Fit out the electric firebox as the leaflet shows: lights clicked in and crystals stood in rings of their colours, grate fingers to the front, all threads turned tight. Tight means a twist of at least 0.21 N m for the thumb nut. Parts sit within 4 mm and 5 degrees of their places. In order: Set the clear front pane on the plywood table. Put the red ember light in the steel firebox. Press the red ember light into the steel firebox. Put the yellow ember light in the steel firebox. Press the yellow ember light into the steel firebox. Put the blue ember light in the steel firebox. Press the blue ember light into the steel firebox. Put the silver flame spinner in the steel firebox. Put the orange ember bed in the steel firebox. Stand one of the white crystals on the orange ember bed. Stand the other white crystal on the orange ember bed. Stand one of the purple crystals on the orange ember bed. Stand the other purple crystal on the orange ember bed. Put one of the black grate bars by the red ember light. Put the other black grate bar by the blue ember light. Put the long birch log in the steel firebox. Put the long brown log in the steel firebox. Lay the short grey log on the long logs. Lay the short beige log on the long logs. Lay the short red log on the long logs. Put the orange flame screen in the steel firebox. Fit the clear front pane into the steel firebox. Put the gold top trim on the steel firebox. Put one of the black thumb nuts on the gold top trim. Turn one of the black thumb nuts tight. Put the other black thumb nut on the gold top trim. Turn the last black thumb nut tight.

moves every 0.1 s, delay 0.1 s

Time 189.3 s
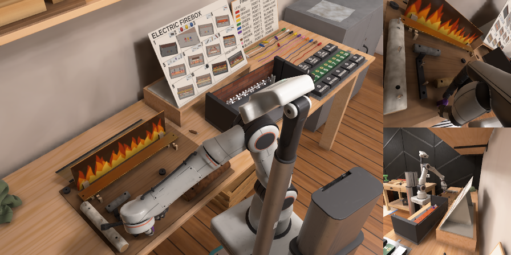C543 R463790430513599499494501600005t521546677i522583679m509562605r486557594l469555585e543673432

R501499500t501510497i501490496m500499495r500500496l501501496
R501493501i501491497m500500495r500500496l501501496
R500485501m500500495r500500496l501501496
R501476502m500500495r500500496
R502468503m500500496r500501496l500501497
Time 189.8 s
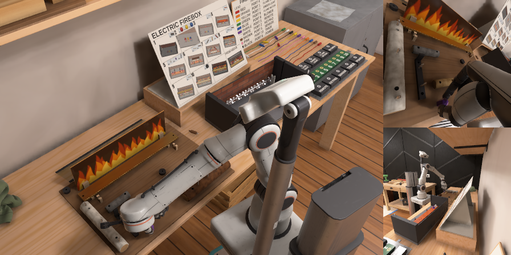C543 R463787430513599499494501600005t521546676i523582678m509562600r486557589l470557580e545673433

R504459508m500500496r500501496l500501497
R508454515m500500496r500501496l500501497
R512454525
R516460533m500500496r499501496l500501497
R520471540500499499500
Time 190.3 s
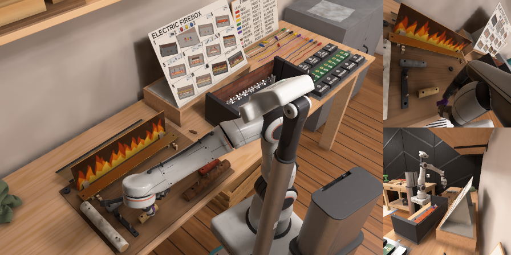C543 R466765437513599499494502600005t521546676i523582678m509562593r486558583l470558575e557669439

R522479545m500501497r499502498l500501498
R523487548
R524493549m500502498r500502499
R525495550502499500500
R525496550
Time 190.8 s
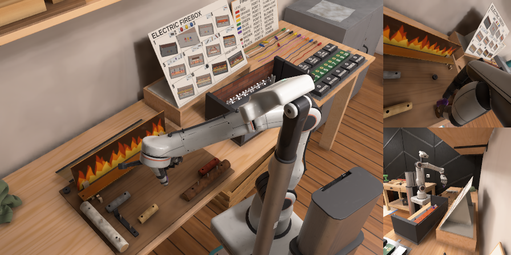C543 R477755461513599498493503600005t521546676i523582678m509564590r486560580l469560573e576668445

R526496550
R526496549502499499500
R527496548
R528496548
R529496548
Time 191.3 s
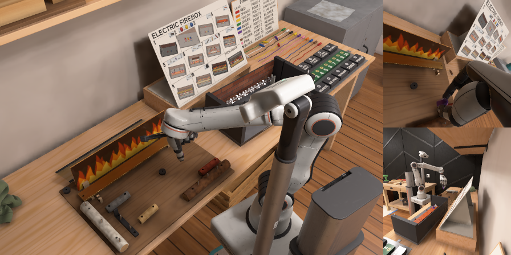C543 R490753487514599498491504600006t521546676i523582678m509565589r486561580l469560572e590670441

R530496546502499500500
R530496545
R531496545503499500500
R533496546
R534496544
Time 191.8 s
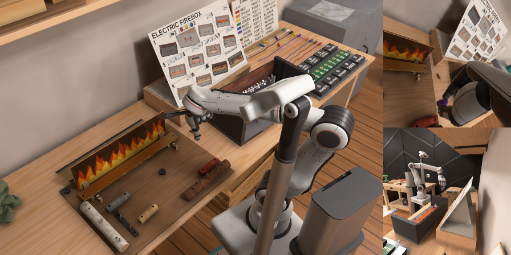C543 R506751513514599498489503599006t521546676i523582678m509565589r486561580l469560572e595672431

R535496544502499500500
R536496544
R535495543
R535495544502500499500
R535496543502499499500
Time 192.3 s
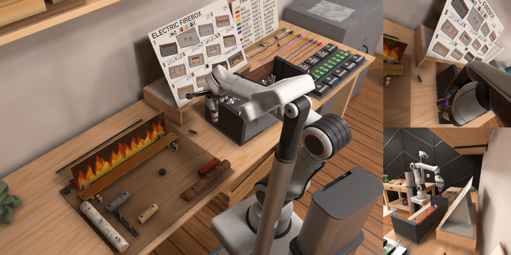C543 R524749536513599498488504599006t521546676i523582678m509565589r486561580l469560572e587672424

R535497543
R535496543
R535495542
R537495542502499499500
R537496541
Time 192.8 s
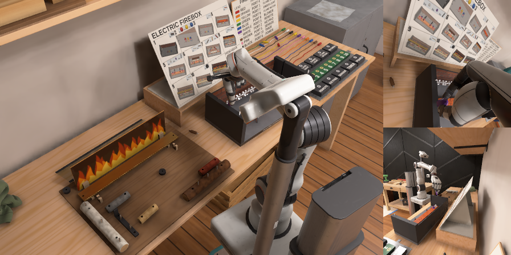C543 R543747560513599498487504599006t521546676i523582678m509565589r486561580l469560572e576669431

R539496540502499500500
R539496539
R542495538
R542496537502500499500
R542496535502499499500
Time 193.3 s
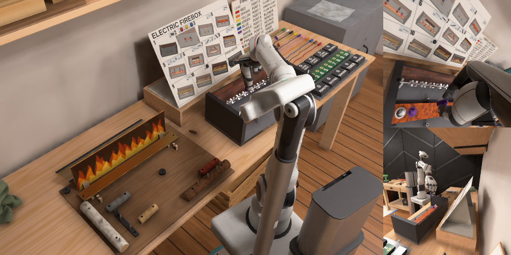C543 R563744581513599499485503599006t521546676i523582678m509565589r486561580l469560572e571668448

R543496536
R544496534
R545496534501499499500
R544498533
R544502533
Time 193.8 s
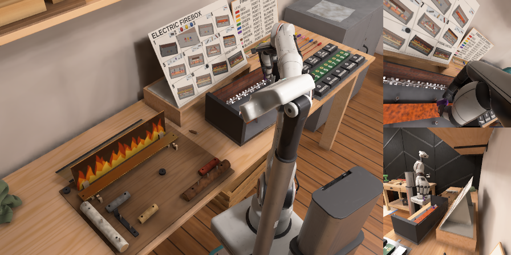C543 R586742600514599499483503598006t521546676i523582678m509565589r486561580l469560572e574671467

R542510532
R539519529502499500500
R533531525
R526541519
R516547512501500499500
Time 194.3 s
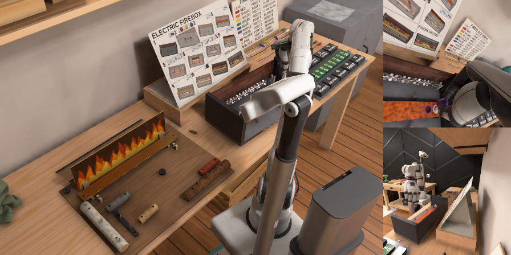C543 R608750617513599500481503598006t521546676i523582678m509565589r486561580l469560572e583680487

R509548506
R503539501
R501530499
R499524498
R499521498
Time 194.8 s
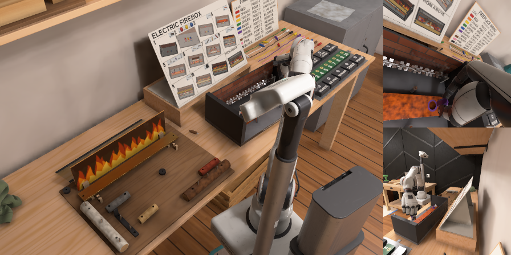C543 R613772621514599500481503598006t521546676i523582678m509565589r486561580l469560572e586684493

R499512499
hold
hold
R499499498
hold
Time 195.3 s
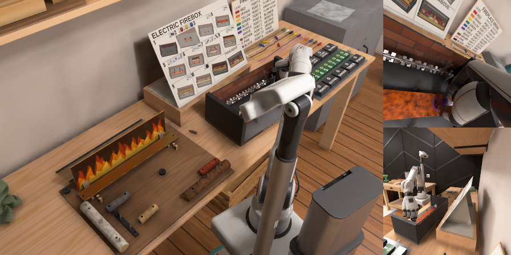C543 R613778621514599500481502598006t521546676i523582678m509565589r486561580l469560572e586685494

R500500499499502500500
R500501500498503501500
R499501501498503501500
R499501501498503501500
R499501500
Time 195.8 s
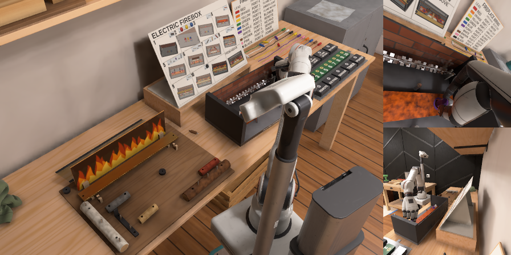C543 R613779621513599497485504599006t521546676i523582678m509565589r486561580l469560572e586686496

R500503499t501510497i501492498
R500503498
R500503498
R499502499
R499503499
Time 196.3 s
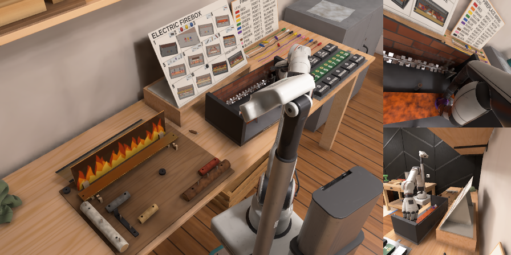C543 R613781622512599496486506599005t521547676i522583678m509565589r486561580l469560572e586687497

R499503499
R500503499
R500501499
R500501499
R500501498
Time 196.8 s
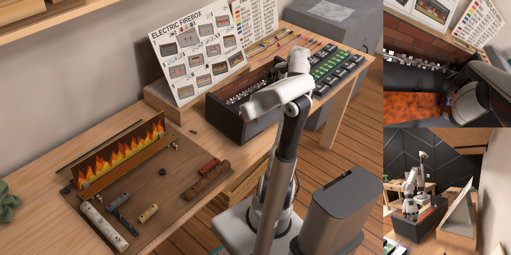C543 R612783622512599496486505599005t521547676i522583678m509565589r486561580l469560572e587687497

R500502498
hold
hold
R500499499500500500500
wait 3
Rt501505499i501494498
Rt500501500i500499500
Rt500499500i500501500
